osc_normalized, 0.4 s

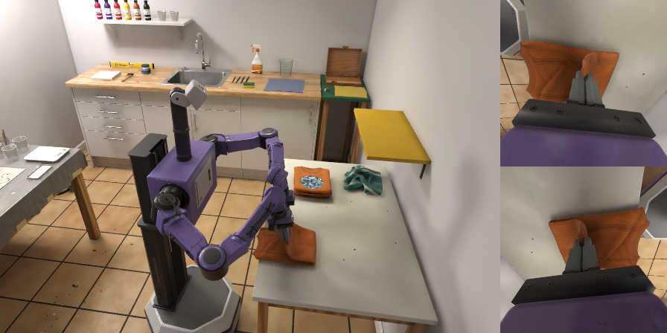R 505 -109 118, 25 2 -97, -96 -8 -25, 6. L 492 25 118, 25 2 -97, 96 9 25, 6. Base. Camera 605 -1133 1094, -20 82 -53, 97 24 0

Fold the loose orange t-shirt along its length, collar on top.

[-0.185, -0.011, -0.166, -0.001, -0.035, 0.000, 0.84, -0.182, -0.012, -0.168, 0.005, -0.033, 0.001, 0.90, 0.000, 0.000, 0.000]
